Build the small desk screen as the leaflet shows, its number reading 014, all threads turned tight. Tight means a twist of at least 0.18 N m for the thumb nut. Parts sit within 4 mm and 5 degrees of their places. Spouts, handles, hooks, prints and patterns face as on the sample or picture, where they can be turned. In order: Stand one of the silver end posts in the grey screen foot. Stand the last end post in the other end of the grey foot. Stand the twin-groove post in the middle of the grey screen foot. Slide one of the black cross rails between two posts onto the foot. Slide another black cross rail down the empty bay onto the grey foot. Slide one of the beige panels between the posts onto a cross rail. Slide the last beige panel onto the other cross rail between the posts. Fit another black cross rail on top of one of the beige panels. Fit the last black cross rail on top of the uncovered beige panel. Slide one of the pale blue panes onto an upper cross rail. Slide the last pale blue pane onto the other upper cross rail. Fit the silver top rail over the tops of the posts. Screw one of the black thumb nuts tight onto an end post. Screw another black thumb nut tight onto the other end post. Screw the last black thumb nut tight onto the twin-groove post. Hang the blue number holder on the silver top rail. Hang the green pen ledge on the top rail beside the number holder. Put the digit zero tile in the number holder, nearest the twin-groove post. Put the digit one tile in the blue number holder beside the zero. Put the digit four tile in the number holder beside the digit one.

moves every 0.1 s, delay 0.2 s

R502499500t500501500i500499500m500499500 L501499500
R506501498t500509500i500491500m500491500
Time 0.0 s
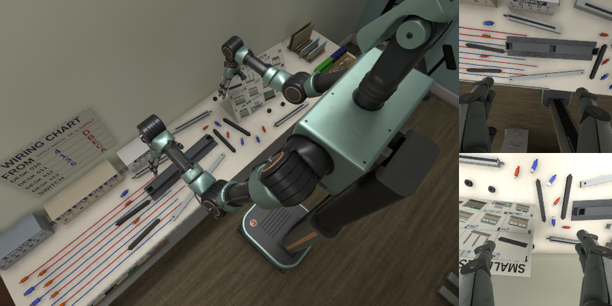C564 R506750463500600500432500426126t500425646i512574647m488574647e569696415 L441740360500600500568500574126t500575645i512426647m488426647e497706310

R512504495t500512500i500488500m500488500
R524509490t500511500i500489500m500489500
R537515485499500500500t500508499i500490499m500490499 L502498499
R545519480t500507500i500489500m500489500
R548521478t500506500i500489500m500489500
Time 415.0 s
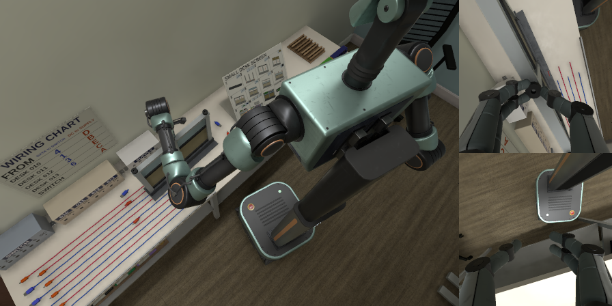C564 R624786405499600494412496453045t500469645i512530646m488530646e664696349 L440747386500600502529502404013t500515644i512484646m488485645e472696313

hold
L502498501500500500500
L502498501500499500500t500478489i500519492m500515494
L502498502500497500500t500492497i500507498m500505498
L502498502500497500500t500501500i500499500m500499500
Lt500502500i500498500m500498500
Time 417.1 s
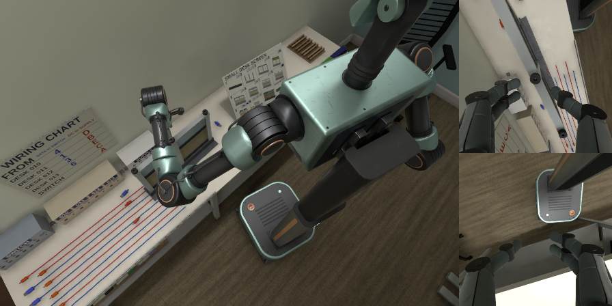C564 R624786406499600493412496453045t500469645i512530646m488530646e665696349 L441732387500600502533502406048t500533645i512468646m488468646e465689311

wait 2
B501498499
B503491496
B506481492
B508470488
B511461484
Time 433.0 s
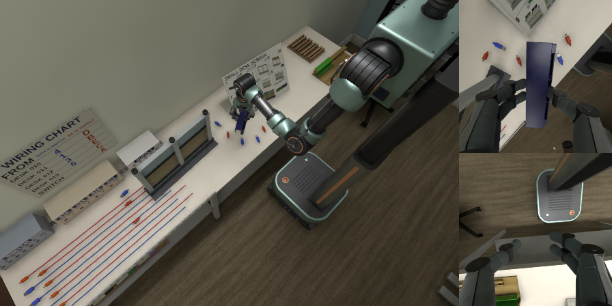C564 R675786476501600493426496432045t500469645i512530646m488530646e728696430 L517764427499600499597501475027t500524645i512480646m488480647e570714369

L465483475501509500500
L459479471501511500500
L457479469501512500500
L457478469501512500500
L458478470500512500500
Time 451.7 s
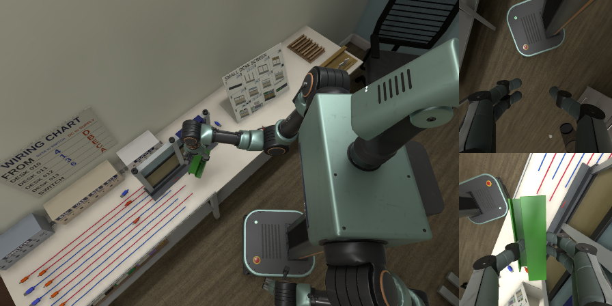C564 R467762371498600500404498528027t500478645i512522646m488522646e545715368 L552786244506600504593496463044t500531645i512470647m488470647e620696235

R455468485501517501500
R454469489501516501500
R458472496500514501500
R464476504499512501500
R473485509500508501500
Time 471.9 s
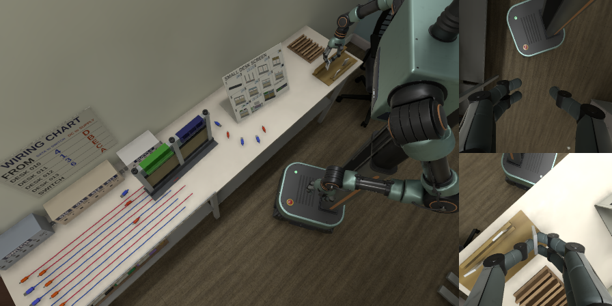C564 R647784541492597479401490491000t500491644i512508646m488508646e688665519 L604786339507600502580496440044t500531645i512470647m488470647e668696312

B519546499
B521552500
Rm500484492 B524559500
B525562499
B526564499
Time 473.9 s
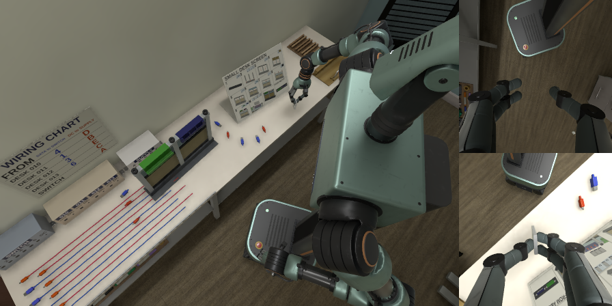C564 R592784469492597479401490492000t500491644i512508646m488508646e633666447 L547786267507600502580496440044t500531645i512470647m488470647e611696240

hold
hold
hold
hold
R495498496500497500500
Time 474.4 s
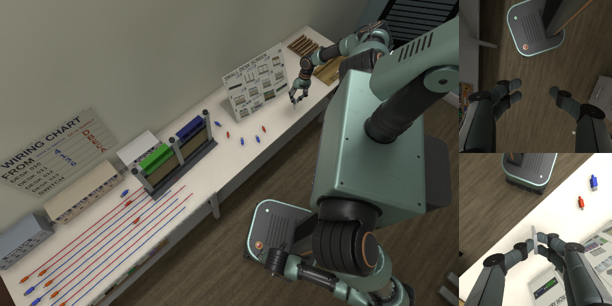C564 R592784469492598479401491492000t500491644i512508646m488508646e633665447 L547786267507600502580496440044t500531645i512470647m488470647e611695240

R487495490501494501500
R475491483502489502500
R467488476503484502500
R461486473503481502500
R459486471502481503500
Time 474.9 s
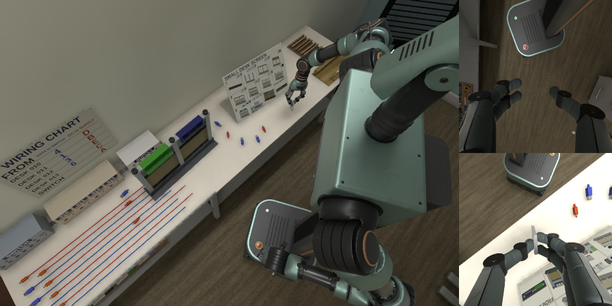C564 R585782464493598480403489480000t500491644i512508646m488508646e632664448 L547786267507600502580496440044t500531645i512470647m488470647e611695240

R459486471502481503500
R460487472502480503500
R460486472502480503500
R459486471502480503500
R459486470503480502500
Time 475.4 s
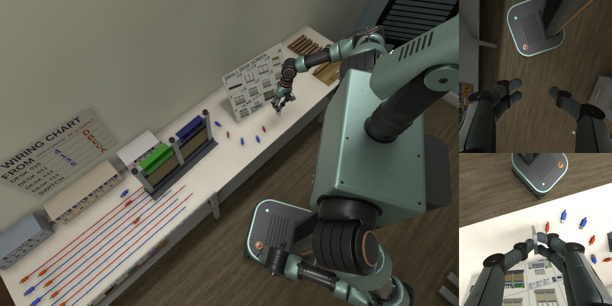C564 R564775450495598482416486447000t500491644i512508646m488508646e630670446 L547786267507600502580496440044t500531645i512470647m488470647e611696240

R458487470502480502500
R459487472502480502500
R459486473502480502500
R460486474502481502500t500518491i500484492m500483491
R460487474502481502500 L500500499
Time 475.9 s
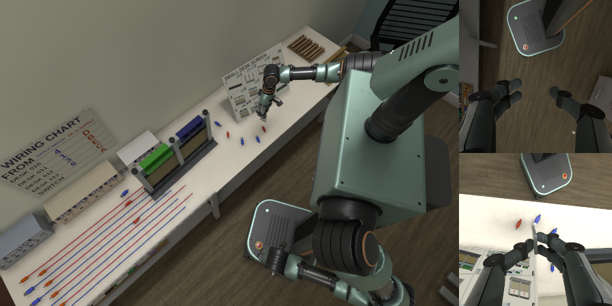C564 R543768435497599485442486420000t500491644i512508646m488508646e623693433 L547786267507600502580496440044t500531645i512470647m488470647e611696240

R459487474502480501500
R459486474502480501500
R459486474502480501500
R459486474502480501500
R459486475501480501500
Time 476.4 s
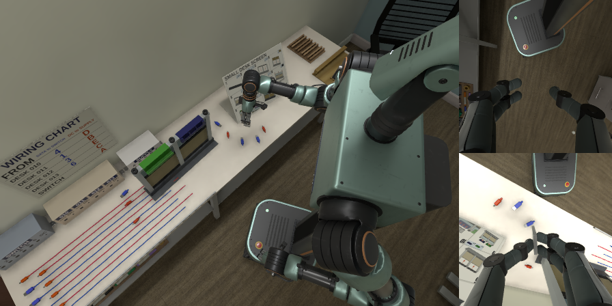C564 R521761421499599487474488404000t500491645i512508646m488507646e601711414 L547786267507600502580496440044t500531645i512470647m488470647e611695240

R458485475501480502500
R460485476502481502500
R459484476502480501500
R459484476501479501500
R458483478501479501500
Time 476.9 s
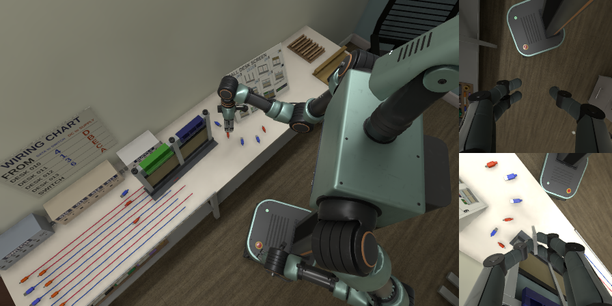C564 R500754408501599490510490401000t500491645i512508646m488507646e576715394 L547786267507600502580496440044t500531645i512470647m488470647e611695240

R460481481501480501500
R460479483501481501500
R460478484501480501500
R460477486501480501500
R461477489500481501500
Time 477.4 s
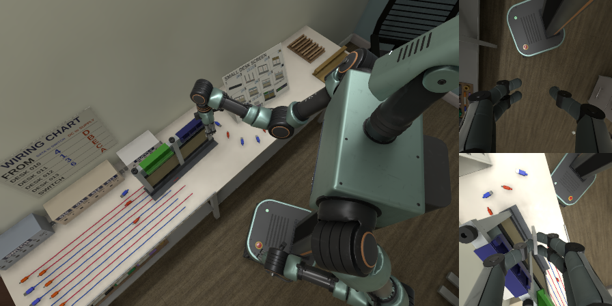C564 R478745397504600493545492411000t500491645i512508646m488507646e553706383 L547786266507600502580496440044t500531645i512470647m488470647e611695240

R461476491500481501500
R469484495500485500500
R476491498500490500500
R487499502500495501500
R495502503
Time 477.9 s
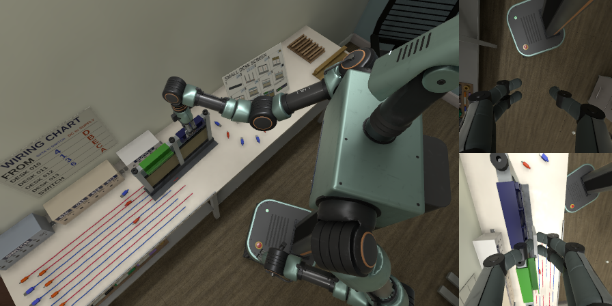C564 R458735392506600495571492430000t500491645i512508646m488507646e534690382 L546786266507600502580496440044t500531645i512470647m488470647e611695240

R500503502
hold
R501500500500500500500
hold
hold
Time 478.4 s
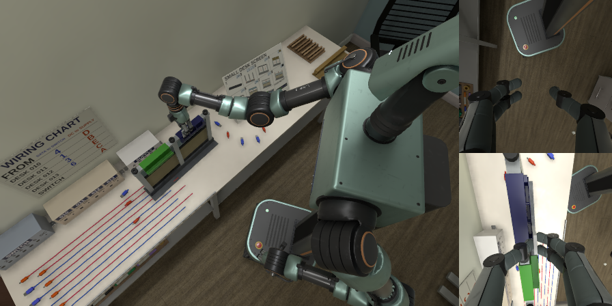C564 R456736393505600495573493432000t500491645i512508646m488507646e531687384 L547786266507600502580496440044t500531645i512470647m488470647e611695240

hold
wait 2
R503499501
R504499501
hold
hold
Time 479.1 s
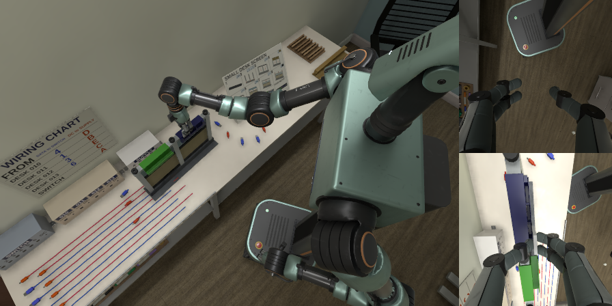C564 R456736393506600495573492432000t500491645i512508646m488507646e531687384 L547786266507600502580496440044t500531645i512470647m488470647e611695240

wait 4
R499500501
R497501502499500499500
R497501503
R497502503499500499500
R498505502
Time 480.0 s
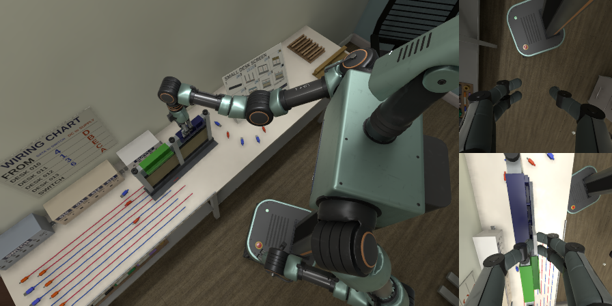C564 R455737394507600494573491432000t500491645i512508646m488507646e530686385 L547786266507600502580496440044t500531645i512470647m488470647e611695240

R500507502
R501507501
R501506501
R501504501
hold
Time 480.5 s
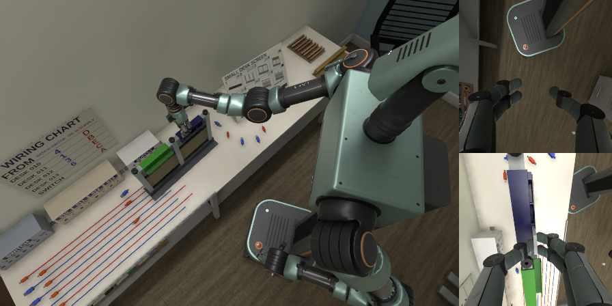C564 R454740394507600493573490432000t500491645i512508646m488507646e529684386 L547786266507600502580496440044t500531645i512470647m488470647e611695240

R501499500
hold
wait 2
R501501500
R501503500
R501505500500499500500
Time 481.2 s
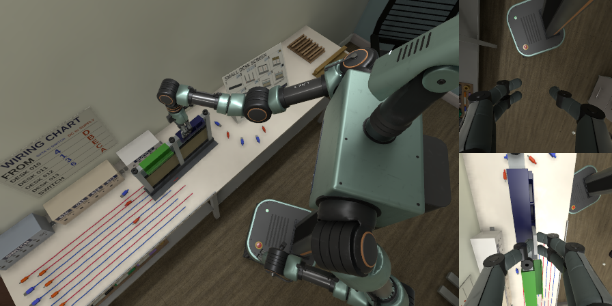C564 R454741395507600493573490432000t500491645i512508646m488507646e529683386 L547786266507600502580496440044t500531645i512470647m488470647e611695240

R501507500
R501508500
R501507500
R501504500
hold
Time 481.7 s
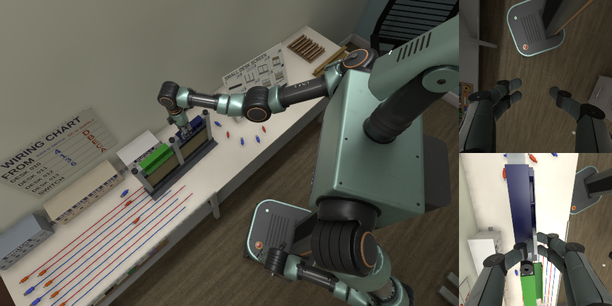C564 R454744394507600494573490433000t500491645i512508646m488507646e528683387 L547786266507600502580496440044t500531645i512470647m488470647e611695240

hold
R502499500t500514493i500488494m500488494
R502498500t500505498i500496498m500496498
Rt500499500i500501500m500501500
R501498500t500498500i500502500m500502500
R501498500t500497500i500503500m500503500
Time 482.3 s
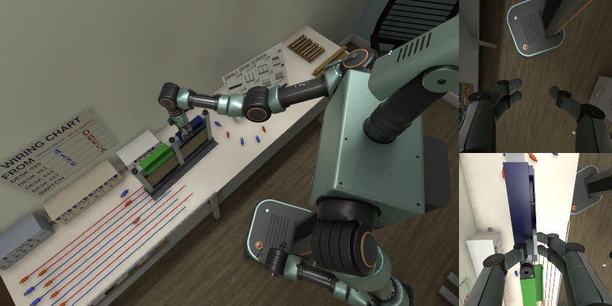C564 R454746394507600494573490433001t500490645i512508646m488508646e528683387 L547786266507600502580496440044t500531645i512470647m488470647e611695240

R501497500t500500499i500500499m500499500
R501492500t500496500i500505500m500505500
R502485500500501500500t500493500i500508500m500508500
R505480501499504500500t500493501
R509480502499507500500
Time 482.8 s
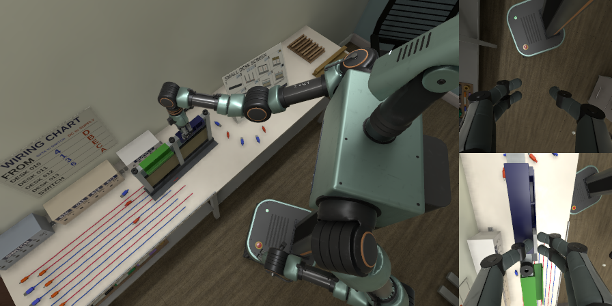C564 R454744394507600494573490433006t500488645i512511646m488511646e528683387 L547786266507600502580496440044t500531645i512470647m488470647e611695240

R514485504499512499500
R517491505498517499500t500499500
R519495506498519499500
R520496506497520499500
R518500505497520499500
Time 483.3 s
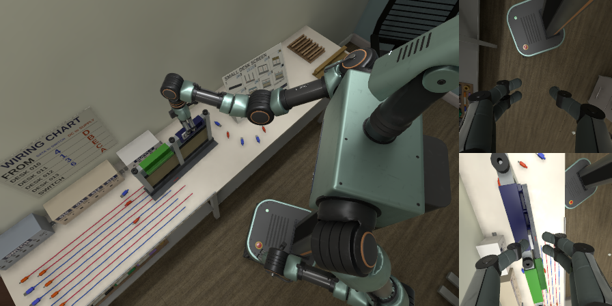C564 R458736395507599491564489424020t500481645i512518646m488518646e532688387 L547786266507600502580496440044t500531645i512470647m488470647e611695240

R516505504497520498500
R514510503497519498500
R512513504497519498500
R512515504497519498500
R512515503497520497500
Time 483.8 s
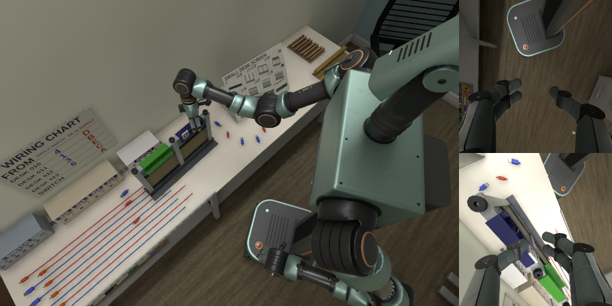C564 R467738398504599484529483406021t500480645i512519646m488518646e540696389 L547786266507600502580496440044t500531645i512470647m488470647e611695240

R512515503497520497500
R512515503497520497500
R512515504497519497500
R511514503497518497500
R508511502498515498500
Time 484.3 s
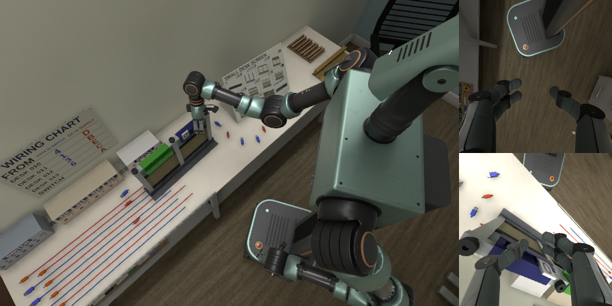C564 R472746400502597477492478403021t500480645i512519646m488518646e547702392 L547786266507600502580496440044t500531645i512470647m488470647e611695240

R506508502498510498500
R504503501499505499500
hold
R501499499
hold
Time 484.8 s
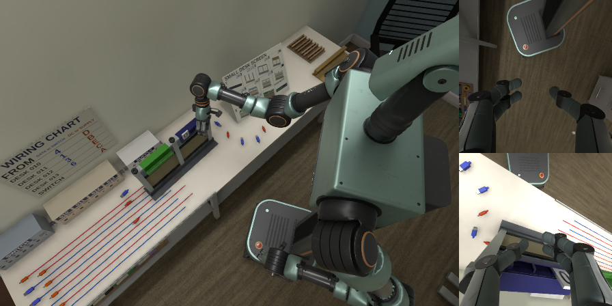C564 R476751401500596473470475408021t500480645i512519646m488518646e551704394 L547786267507600502580496440044t500531645i512470647m488470647e611695240

hold
hold
hold
R500499500
hold
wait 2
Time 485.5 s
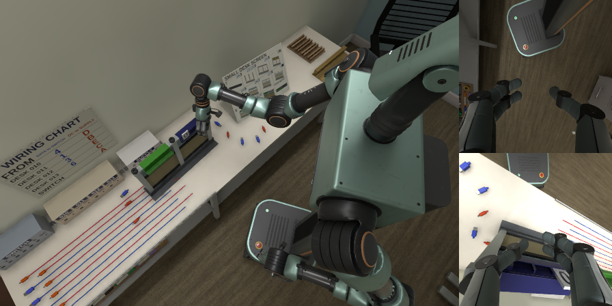C564 R476751401500596474470475408021t500480645i512519646m488518646e551704394 L547786267507600502580496440044t500531645i512470647m488470647e611695240

B499498500
B495491500
B489481500
B482471500
B477462500
B473454500
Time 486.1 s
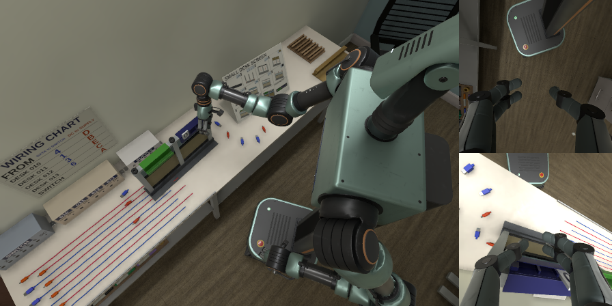C564 R479752404501597474470476408021t500480645i512519646m488518646e554704397 L550787270507600503579496439044t500531645i512470647m488470647e614695243

B469448500
B467445500
B465442499
B465441499
B465442500
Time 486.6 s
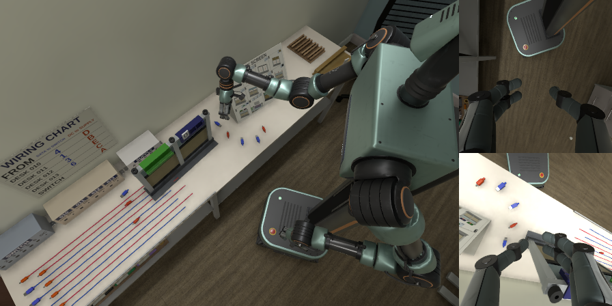C564 R502751425500596474470475408021t500480645i512519646m488518646e575704416 L573786291507600502580496440044t500531645i512470647m488470647e634695262

B468445500
B471450500
B474456499
B478464500
B483473500
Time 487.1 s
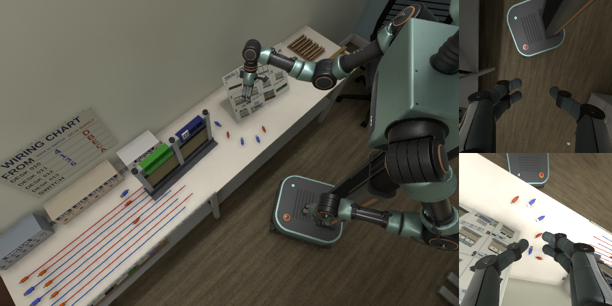C564 R525751447500596473470475408021t500480645i512519646m488518646e600704440 L596786313507600502579496439044t500531645i512470647m488470647e659695285

B489483500
B496493500
hold
hold
hold
